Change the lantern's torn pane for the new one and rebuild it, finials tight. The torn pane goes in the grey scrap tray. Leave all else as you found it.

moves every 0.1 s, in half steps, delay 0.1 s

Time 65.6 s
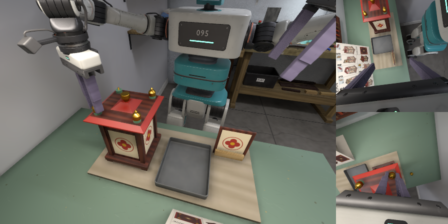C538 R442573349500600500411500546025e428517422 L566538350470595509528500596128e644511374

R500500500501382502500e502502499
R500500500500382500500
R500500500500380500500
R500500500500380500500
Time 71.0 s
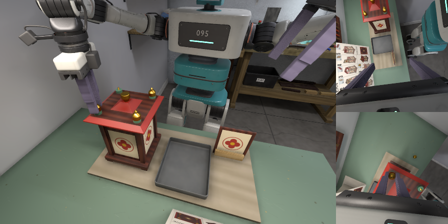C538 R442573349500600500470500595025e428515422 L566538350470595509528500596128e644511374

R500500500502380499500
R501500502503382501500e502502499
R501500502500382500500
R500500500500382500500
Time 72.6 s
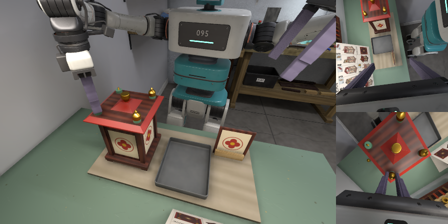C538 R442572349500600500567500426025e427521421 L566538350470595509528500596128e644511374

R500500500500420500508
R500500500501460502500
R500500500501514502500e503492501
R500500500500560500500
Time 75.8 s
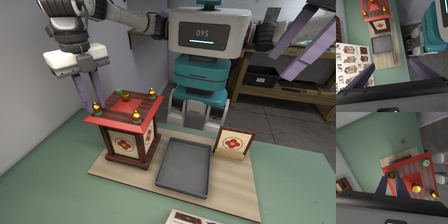C538 R442572349500600500554500584025e429513422 L566538350470595509528500596128e644511374

R500500500500382500500
R500500500500380500500
R500500500502382499500
R500500500500382500500
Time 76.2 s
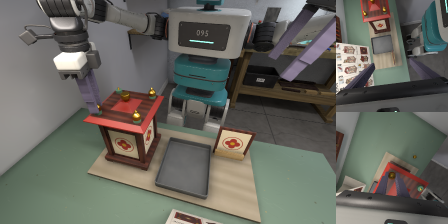C538 R442572349500600500481500598025e428514422 L566538350470595509528500596128e644511374

R500500500500380500500
R500500500500380500500
R500500500500382500500
R500500500501382502500
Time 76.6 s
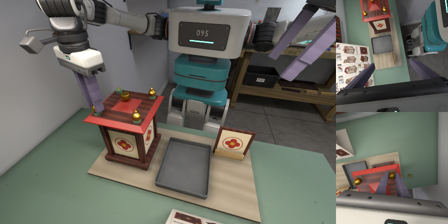C538 R442572349500600500407500536025e428517422 L566538350470595509528500596128e644511374

R500500500501382502500e502500499
R500500500500380500500
R500500500500380500500
R500500500501382502500
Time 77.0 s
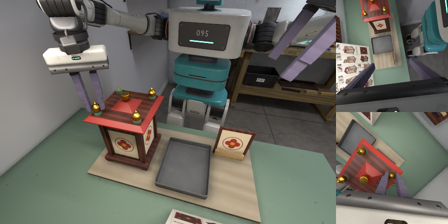C538 R442572349500600500413500450025e428518421 L566538350470595509528500596128e644511374

R500500500500382500500
R500500500500380500500
R500500500500380500500
R500500500500382500500
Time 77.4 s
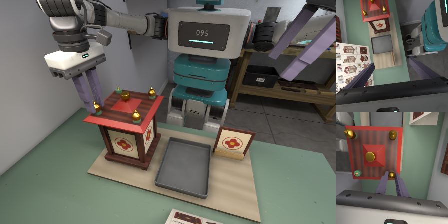C538 R442572349500600500485500401025e427520421 L566538350470595509528500596128e644511374

R500500500500382500500
R500500500501382502500
R500498500501382502500e502498499
R500498500500382500500
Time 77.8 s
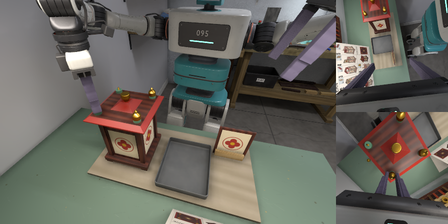C538 R442572349500600500567500426025e427521421 L566538350470595509528500596128e644511374

R500496500500390500500
R500496500500406500500
R500496500501444502500
hold
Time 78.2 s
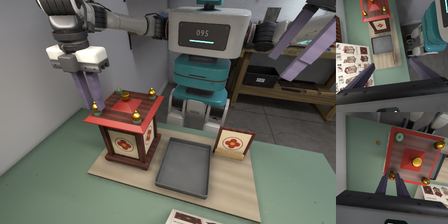C538 R442571349500600500600500492025e427521421 L566538350470595509528500596128e644511374

R500498500500498500500
hold
R500500500
hold
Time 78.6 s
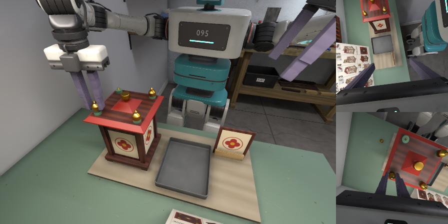C538 R442571349500600500600500495025e427521420 L566538350470595509528500596128e644511374

R500498500
R500484500
R499472503500502500500
R495470515500518500500
R487476529500540500500
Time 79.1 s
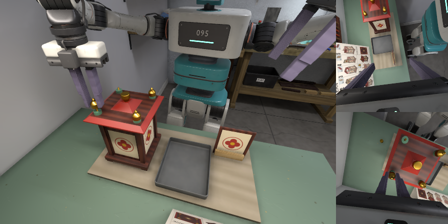C538 R442568349500600500600500493025e427519421 L566538350470595509528500596128e644511374

R478496548500572500500
R472516566500598500500e453504561
R469528572501610497500e450508572
R467534574501612497500
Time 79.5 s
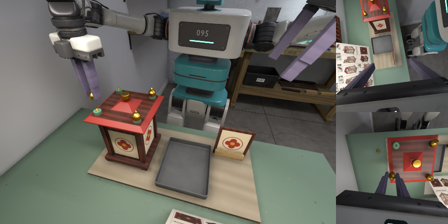C538 R437568361499600499579500438025e418520434 L566538350470595509528500596128e644511374

R469542572502612499500
R471548569502614499500
R475550559502614499500
R478552553500614500500
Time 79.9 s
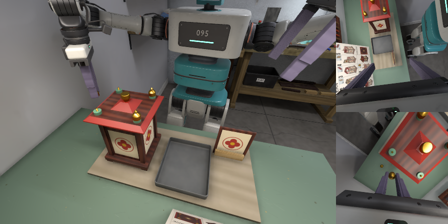C538 R430577376500600500505500400025e410525449 L566538350470595509528500596128e644511374

R480558547500614500500e482520555
R480564545499614498500e485520553
R482568544499614498500e488524549
R482572544500612500500e491522547
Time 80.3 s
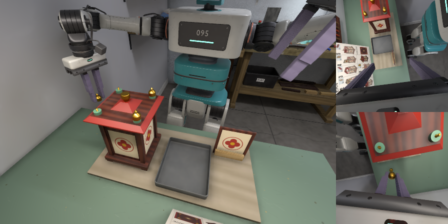C538 R426591386500600500428500431025e407530460 L566538350470595509528500596128e644511374

R483570538500612500500
R485568533500610500500
R487578529500588500500
R490592527500560500500
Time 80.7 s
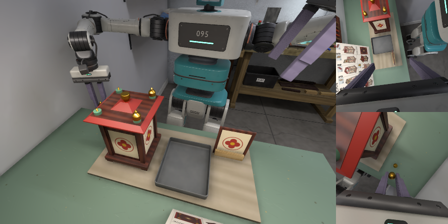C538 R423607394500600500400500506025e406535468 L566538350470595509528500596128e644511374

R493606519500532500500
R496610509
R498590504
R500562500e501508486
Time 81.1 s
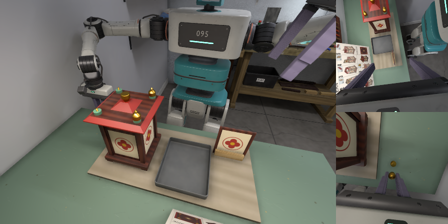C538 R421629398500600501403500526025e406542468 L566538350470595509528500596128e644511374

R500538500e501504490
R500522500498500501513
R500510500
hold
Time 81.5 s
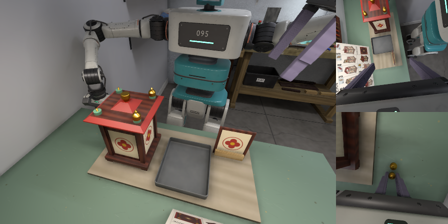C538 R421637398500600500403500526025e406542466 L566538350470595509528500596128e644511374

hold
hold
hold
hold
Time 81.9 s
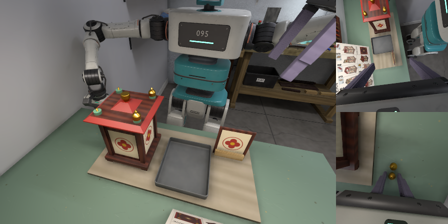C538 R421637398500600500403500526038e406542466 L566538350470595509528500596128e644511374

hold
R500488500
R500472500
R500452500
R502438499500504500506
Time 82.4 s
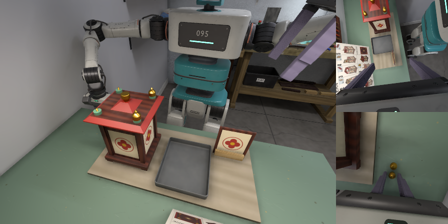C538 R421633398500600500403500526038e406541468 L566538350470595509528500596128e644511374

R502422496502522499500
R506408494502540499500
R512396488500552500500
R516386483500558500500e502468485
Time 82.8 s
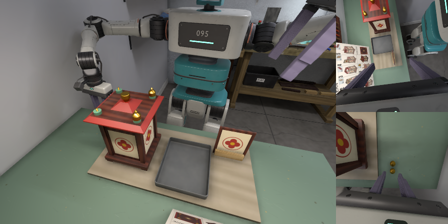C538 R422615397500600500411500545044e406537469 L566538350470595509528500596128e644511374

R522382478502564499500e505458469
R528384469502568499500
R534388463502568499500
R538394458502568499500
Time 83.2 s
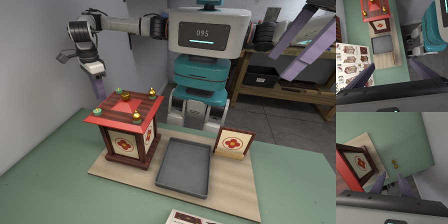C538 R427589391500600500442500582044e407528462 L566538350470595509528500596128e644511374

R548404448500566500500
R559418436500566500500
R569436425501564502500e544446410
R576452417500562500500
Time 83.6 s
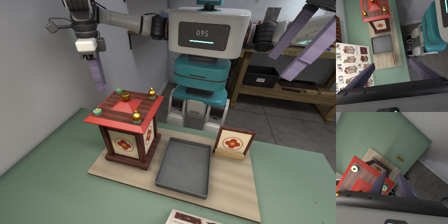C538 R439569379500600500489500599044e414517444 L566538350470595509528500596128e644511374

R581466414500564500500
R582478411500566500500
R582490411498566501500
R582498411497562499500
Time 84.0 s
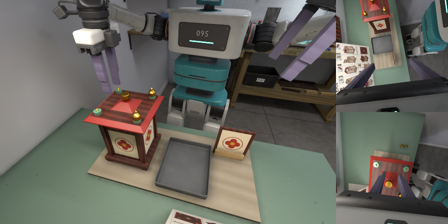C538 R456562360500600501537499593044e429510424 L566538350470595509528500596128e644511374

R576502417497556499500
R564502428498550501500
R543502451498534501500
R523502472497520499500
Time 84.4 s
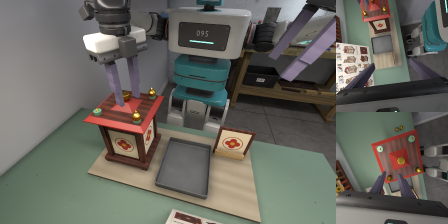C538 R471562345500600501568499574044e443509412 L566538350470595509528500596128e644511374

R509502488497510499500
R503502493
R502500496498502501500
hold
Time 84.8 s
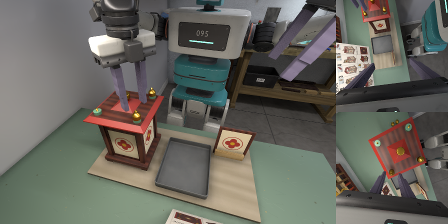C538 R474563341500600500575500567044e448509409 L566538350470595509528500596128e644511374

hold
hold
hold
hold
R500512500500496500492
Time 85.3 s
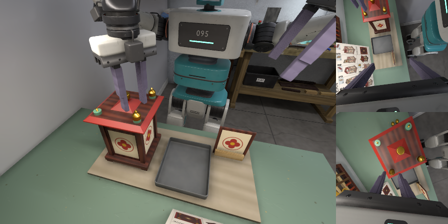C538 R474563341500600500575500566044e447509409 L566538350470595509528500596128e644511374

R499524498500494500500
R497536499
R498542501500498500500
R501538502
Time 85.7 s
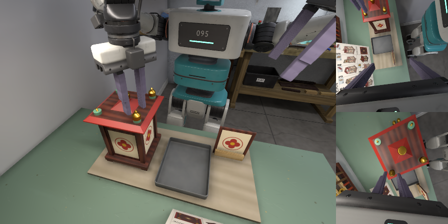C538 R474568340500600500573500568036e445512409 L566538350470595509528500596128e644511374

R500526500
R499512498
R500504500
hold
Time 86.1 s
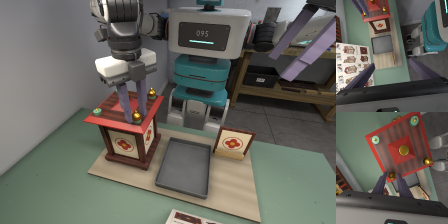C538 R474573340500600500573500568036e445514409 L566538350470595509528500596128e644511374

R500500500500500500478
hold
hold
hold
hold
